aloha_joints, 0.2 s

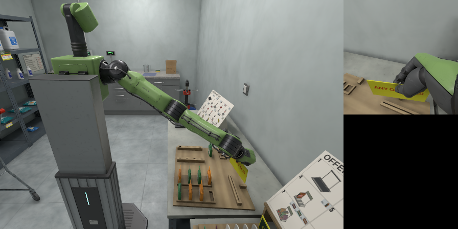R joints 151 125 34 -78 -45, -128 -760 1037, 50 0 -87, 0 -100 -1, 0, tips 15 39 124, 26 49 125, 6 53 125, -10 43 56. Torso joints 867. Base. Camera -793 -431 1579, 91 0 -42, 1 -100 1
[2.628, 2.174, 0.601, -1.358, -0.779, 0.00, 0.015, 0.039, 0.124, 0.026, 0.049, 0.125, 0.006, 0.053, 0.125, -0.010, 0.043, 0.056, 0.867, 0.000, 0.000, 0.000]

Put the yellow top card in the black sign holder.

[2.627, 2.171, 0.594, -1.351, -0.778, 0.00, 0.018, 0.060, 0.115, 0.020, 0.039, 0.121, 0.005, 0.042, 0.119, -0.010, 0.042, 0.056, 0.867, -0.020, -0.001, 0.079]
